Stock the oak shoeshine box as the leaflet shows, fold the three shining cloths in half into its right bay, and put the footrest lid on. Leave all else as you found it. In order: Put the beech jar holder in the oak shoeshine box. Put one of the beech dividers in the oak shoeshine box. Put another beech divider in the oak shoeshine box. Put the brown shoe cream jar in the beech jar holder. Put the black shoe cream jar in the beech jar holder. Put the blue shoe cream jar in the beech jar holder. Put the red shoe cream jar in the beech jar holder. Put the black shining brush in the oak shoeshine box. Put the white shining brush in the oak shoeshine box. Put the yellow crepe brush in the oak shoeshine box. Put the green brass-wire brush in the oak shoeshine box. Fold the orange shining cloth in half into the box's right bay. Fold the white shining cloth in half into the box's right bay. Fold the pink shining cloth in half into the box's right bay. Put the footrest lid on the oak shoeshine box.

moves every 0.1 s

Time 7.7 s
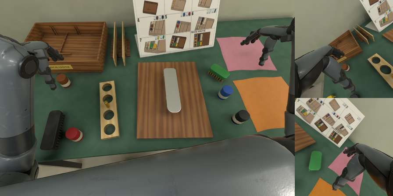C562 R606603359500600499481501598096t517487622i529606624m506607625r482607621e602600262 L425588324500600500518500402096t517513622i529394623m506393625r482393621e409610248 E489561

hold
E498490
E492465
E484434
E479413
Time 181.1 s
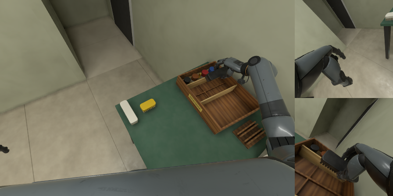C559 R600650386486595527456469585041t517517624i526574625m506574625r486542556e597603268 L369635266500600500517500402045t516496623i527412625m506456575r487460566e426591173 E494558

R516502512502500501500
R508501506502500500500
hold
R500500499
hold
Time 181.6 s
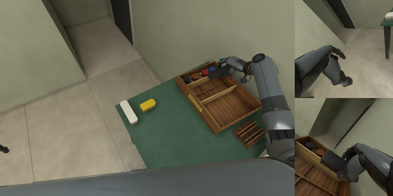C559 R604651389485594529457467584041t517517624i526574625m506574625r486542556e597601273 L369635266500600500517500402045t516496623i527412625m506456575r487460566e426591173 E494558

hold
R500502498
R500505496
R500508496
R499511497
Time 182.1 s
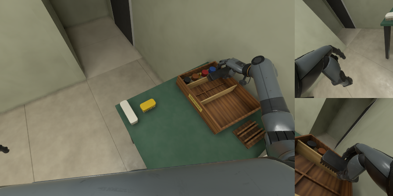C559 R604653387485594529457467584041t517517624i526574625m506574625r486542556e596601272 L369635266500600500517500402045t516496623i527412625m506456575r487460566e426591173 E494558

R500514498
R500515499
R500515500
R500516500
R500517499
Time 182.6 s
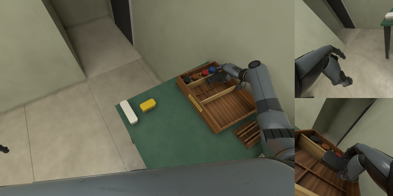C559 R603662387485594529457467584041t517517624i526574625m506574625r486542556e594602274 L369635266500600500517500402045t516496623i527412625m506456575r487460566e426591173 E494558

R500517499
R500515500
R500514500
R501511500
R501508500
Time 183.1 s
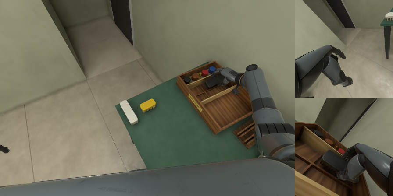C559 R603670387485594529456467584041t517517624i526574625m506574625r486542556e591602278 L369635266500600500517500402045t516496623i527412625m506456575r487460566e426591173 E494558

hold
hold
hold
hold
R500500500
R500501500
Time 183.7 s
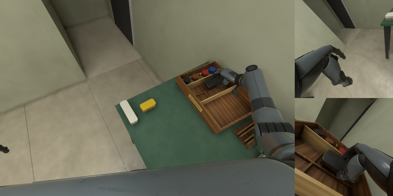C559 R604671387485594529456467584041t517517624i526574625m506574625r486542556e591602278 L369635266500600500517500402045t516496623i527412625m506456575r487460566e426591173 E494558

R500502500
hold
hold
Rt503519497m500490497r500501500
hold
hold
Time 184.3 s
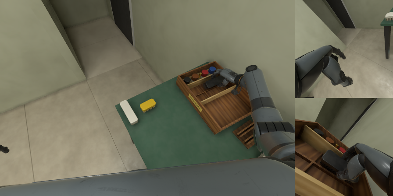C559 R604671387485594529456467584041t518516624i526574625m506573625r486543556e591602279 L369635266500600500517500402045t516496623i527412625m506456575r487460566e426591173 E494558

R500500499t500510499i500495500m500495499
Rt499500500i500499500m500501500r500499500
R500500499t499499500i500501500
Rt500499500i500502500m500502500
R500498500t500499500i500503500m500502500
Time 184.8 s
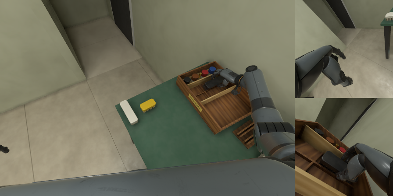C559 R604671387485594529456467584044t517514624i526575625m506575625r486542556e591602279 L369635266500600500517500402045t516496623i527412625m506456575r487460566e426591173 E494558

R500497500t500497500i500505500m500506500r500499502
R500495500t500499500m500505500r500499505
R500493500r500499505
R500490500r500499506
R500487499r500499505
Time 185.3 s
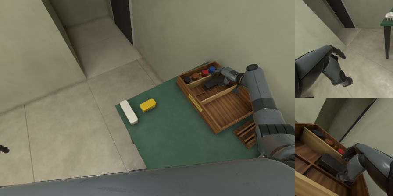C559 R604668387485594529456467584050t517513624i527580625m506580625r487541562e592602277 L369635266500600500517500402045t516496623i527412625m506456575r487460566e426591173 E494558

R500481499r500499504
R500476500
R499471500r500500501
R500469500r500500501
R500480500
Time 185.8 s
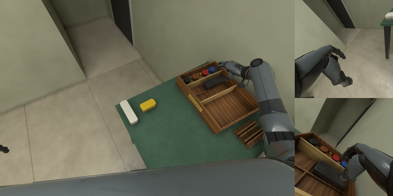C559 R604655387485595529457467584050t517513624i527580625m506580625r487540566e596602271 L369635266500600500517500402045t516496623i527412625m506456575r487460566e426591173 E494558

R500493500
hold
hold
R493498498498498499500
R486494495495496498500
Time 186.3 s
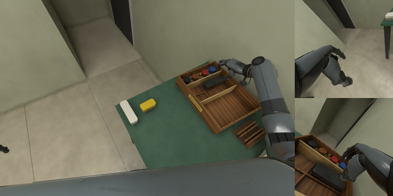C559 R603653386485595528456468584050t517513624i527580625m506580625r487540567e596602270 L369635266500600500517500402045t516496623i527412625m506456575r487460566e426591173 E494558

R478491492493495496500
R470488490492493495500
R464488489490492493500
R461489488488491493500
R459491488488490493500
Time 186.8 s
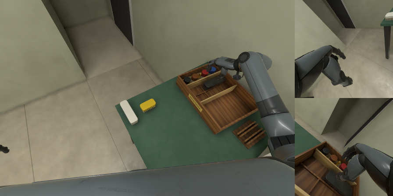C559 R587647380493599511443488581050t517513624i527580625m506580625r487540567e598601269 L369635266500600500517500402045t516496623i527412625m506456575r487460566e426591173 E494558

R458494488489490493500t500498500i500503500m500502500
R457497488493488495500t500492500i501508500m500508500
R457499488497485499500
R457501488499483500500
R457501489500483500500i500502500
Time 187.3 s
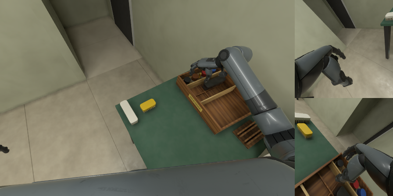C559 R564645373500600500424500565065t517506624i527587625m506588625r487540567e597601272 L369635266500600500517500402045t516496623i527412625m506456575r487460566e426591173 E494558

R456501491500483501500
R455501492499483501500
R455502491499483500500
R455502491500484500500
R454503491500484501500
